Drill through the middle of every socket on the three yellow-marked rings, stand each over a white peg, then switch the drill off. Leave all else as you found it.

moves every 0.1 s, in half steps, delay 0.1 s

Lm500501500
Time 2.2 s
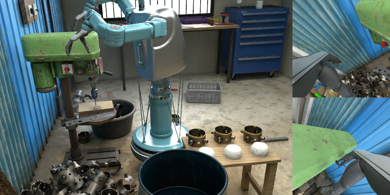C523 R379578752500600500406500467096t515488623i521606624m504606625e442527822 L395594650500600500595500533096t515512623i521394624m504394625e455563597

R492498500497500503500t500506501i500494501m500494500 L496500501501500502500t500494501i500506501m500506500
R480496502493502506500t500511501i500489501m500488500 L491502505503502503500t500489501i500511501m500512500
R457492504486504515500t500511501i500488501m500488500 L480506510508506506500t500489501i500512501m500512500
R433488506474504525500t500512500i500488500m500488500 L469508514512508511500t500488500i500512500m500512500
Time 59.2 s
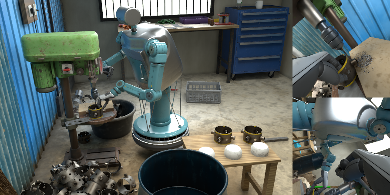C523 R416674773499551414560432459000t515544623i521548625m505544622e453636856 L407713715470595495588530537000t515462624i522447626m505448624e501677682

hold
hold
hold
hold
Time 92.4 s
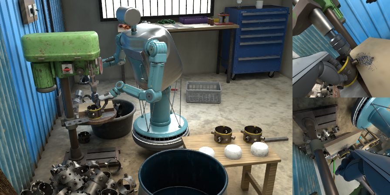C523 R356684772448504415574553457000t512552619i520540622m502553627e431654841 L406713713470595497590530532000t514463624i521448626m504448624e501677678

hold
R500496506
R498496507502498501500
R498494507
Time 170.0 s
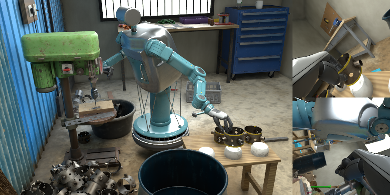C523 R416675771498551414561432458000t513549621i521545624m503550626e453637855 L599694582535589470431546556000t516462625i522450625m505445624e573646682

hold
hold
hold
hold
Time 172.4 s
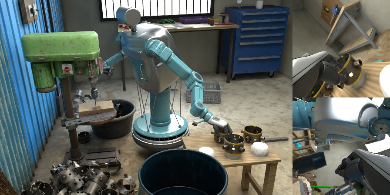C523 R416675771498551414561432458000t513549621i521545624m503550626e453637855 L599705582535592482421540547000t516462624i521450625m505445624e567652674

L498524501
L500516500
L501510502
L501504502
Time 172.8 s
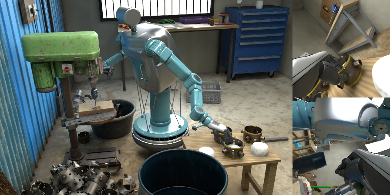C523 R416675771498551414561432458000t513549621i521545624m503550626e453637855 L598712582535592482421540547000t516462624i521450625m505445624e565654672

hold
hold
hold
hold
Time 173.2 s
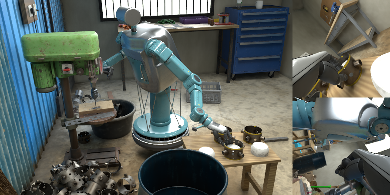C523 R416675771498551414561432458000t513549621i521545624m503550626e453637855 L598713582535592482421540547000t516462624i521450625m505445624e565654672

hold
L500496500
hold
hold
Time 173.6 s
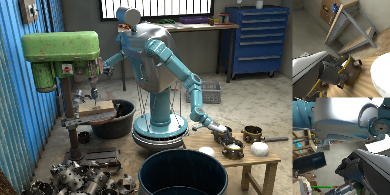C523 R416675771498551414561432458000t513549621i521545624m503550626e453637855 L598713582535592482421540547000t516462624i521450625m505445624e565654672

hold
hold
hold
hold
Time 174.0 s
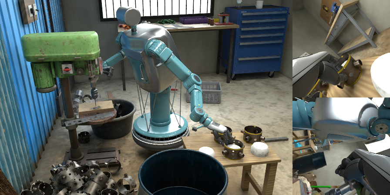C523 R416675771498551414561432458000t513549621i521545624m503550626e453637855 L598713582535592482421540547000t516462624i521450625m505445624e565654672

hold
hold
hold
hold
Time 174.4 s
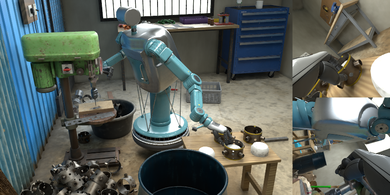C523 R416675771498551414561432458000t513549621i521545624m503550626e453637855 L598713582535592482421540547000t516462624i521450625m505445624e565654672

hold
hold
hold
hold
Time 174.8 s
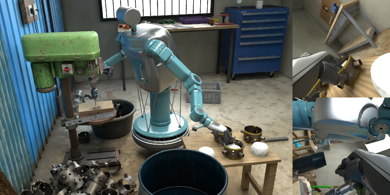C523 R416675771498551414561432458000t513549621i521545624m503550626e453637855 L598713582535592482421540547000t516462624i521450625m505445624e565654672

hold
hold
hold
hold
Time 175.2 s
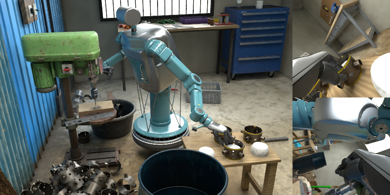C523 R416675771498551414561432458000t513549621i521545624m503550626e453637855 L598713582535592482421540547000t516462624i521450625m505445624e565654672

hold
hold
hold
hold
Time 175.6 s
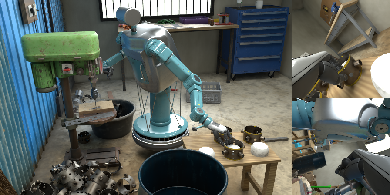C523 R416675771498551414561432458000t513549621i521545624m503550626e453637855 L598713582535592482421540547000t516462624i521450625m505445624e565654672

hold
hold
hold
hold
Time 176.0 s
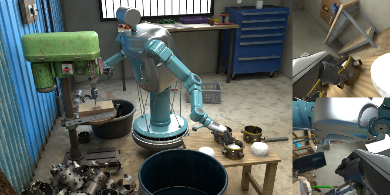C523 R416675771498551414561432458000t513549621i521545624m503550626e453637855 L598713582535592482421540547000t516462624i521450625m505445624e565654672

hold
hold
hold
hold
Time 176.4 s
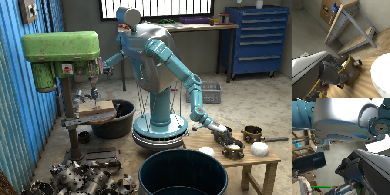C523 R416675771498551414561432458000t513549621i521545624m503550626e453637855 L598713582535592482421540547000t516462624i521450625m505445624e565654672

hold
hold
hold
hold
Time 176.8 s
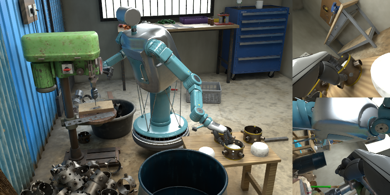C523 R416675771498551414561432458000t513549621i521545624m503550626e453637855 L598713582535592482421540547000t516462624i521450625m505445624e565654672

hold
hold
hold
hold
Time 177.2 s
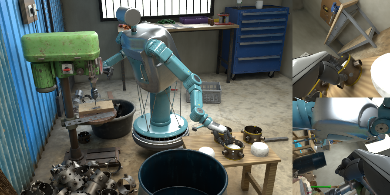C523 R416675771498551414561432458000t513549621i521545624m503550626e453637855 L598713582535592482421540547000t516462624i521450625m505445624e565654672

hold
hold
hold
hold
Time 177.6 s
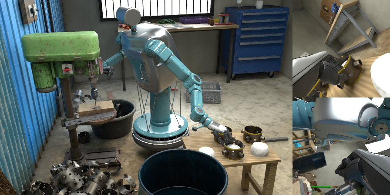C523 R416675771498551414561432458000t513549621i521545624m503550626e453637855 L598713582535592482421540547000t516462624i521450625m505445624e565654672

hold
hold
hold
Lt504482494m499503499
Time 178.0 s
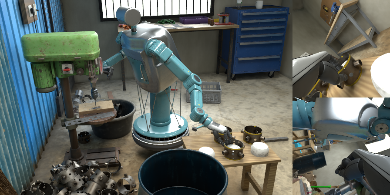C523 R416675771498551414561432458000t513549621i521545624m503550626e453637855 L598713582535592482421540547000t516462624i521450625m505445624e565654672

hold
hold
hold
L500498500500500500500t503490497i499508497m500502499
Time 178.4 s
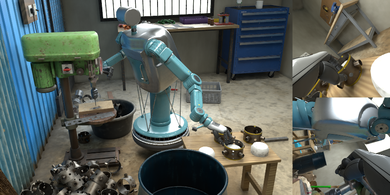C523 R416675771498551414561432458000t513549621i521545624m503550626e453637855 L598713582535592482421540547000t515462625i521450625m504445625e565654672

L500496500t500499500i500501500m500501500
L500492500t500501500i500499500m500499500
L501488502t500499500i501500500
L500486500t500499499i500500499
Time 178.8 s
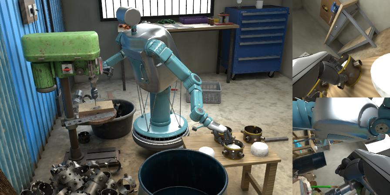C523 R416675771498551414561432458000t513549621i521545624m503550626e453637855 L598713582535592482421539548003t515465625i521449626m504444625e565654672

L500482500498500501500t501500499i500499500m500498500
L497468497t501505499i500490500m500493500
L494454495499500502500t501505499i500489500m500494500
L491446492499496502500m500496500
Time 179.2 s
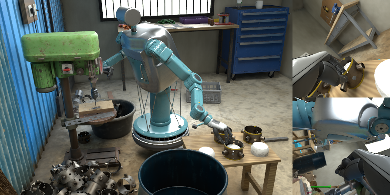C523 R416675771498551414561432458000t513549621i521545624m503550626e453637855 L598708581535592481421540547007t515466625i521446625m504441625e566653673

L489444493499494502500t500501500i500496500e513482496
L485442500
L484442515498502501500
L484452544
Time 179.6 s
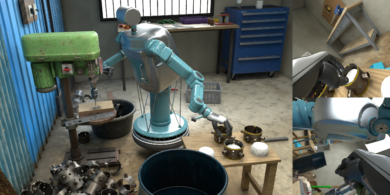C523 R416675771498551414561432458000t513549621i521545624m503550626e453637855 L596696580534592481420539545017t516470624i521438625m504438625e569649673

L486468571500498500500t500499500
L489494595500484500500e502504570
L491518609500472500500
L490532605501466502500
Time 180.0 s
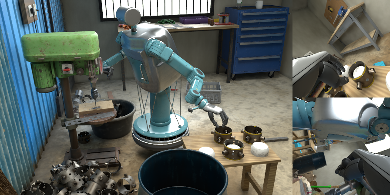C523 R416675771498551414561432458000t513549621i521545624m503550626e453637855 L593690594534592481418539542016t516469624i521438625m504438625e571649685

L490536591502466501500
L492530563502474499500
L495518537500484500500
L499508519500492500500
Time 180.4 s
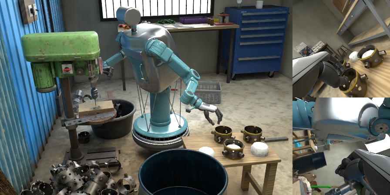C523 R416675771498551414561432458000t513549621i521545624m503550626e453637855 L591696613537592489411539523016t516469624i521438625m504438625e566654696

L500504508500496500500
hold
hold
L501500502
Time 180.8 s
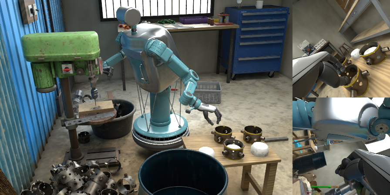C523 R416675771498551414561432458000t513549621i521545624m503550626e453637855 L591697615538592491410539519016t516469624i521438625m504438625e564655697

hold
hold
hold
hold
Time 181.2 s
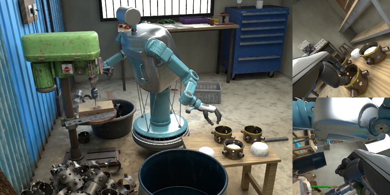C523 R416675771498551414561432458000t513549621i521545624m503550626e453637855 L591697616538592491410539519016t516469624i521438625m504438625e564655697

hold
hold
hold
hold
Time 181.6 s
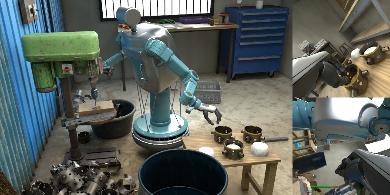C523 R416675771498551414561432458000t513549621i521545624m503550626e453637855 L591697616538592491410539519016t516469624i521438625m504438625e564655697

hold
hold
L501506502
L501514504e502498501
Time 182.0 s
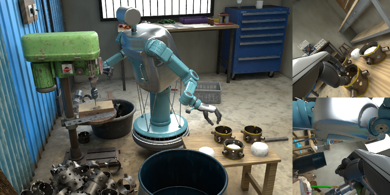C523 R416675771498551414561432458000t513549621i521545624m503550626e453637855 L591697616538592491410539519016t516469624i521438625m504438625e564655697

L504526505
L504534505500502500500
L501540504e501498498
L501538502e509492489
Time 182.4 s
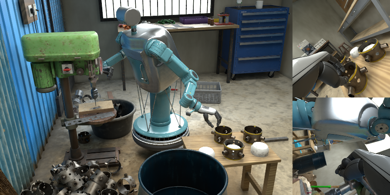C523 R416675771498551414561432458000t513549621i521545624m503550626e453637855 L591702616538592491410539519016t516469624i521438625m504438625e564656697

L500536500e505496488
L501534502t500497500i500502500m500502500
L500524500t500495500i500504500m500504500
L500516500
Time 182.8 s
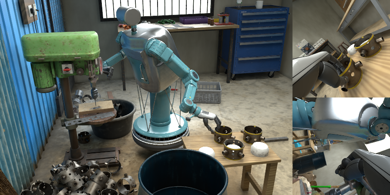C523 R416675771498551414561432458000t513549621i521545624m503550626e453637855 L591711617538592491410539520015t516468624i521438625m504438625e565655695

Lt499495500i500504500m500504500
Lt499496500i500504500m500504500
Lt500496500i500504500m500504500
L501500502t500501500i500505500m500504500
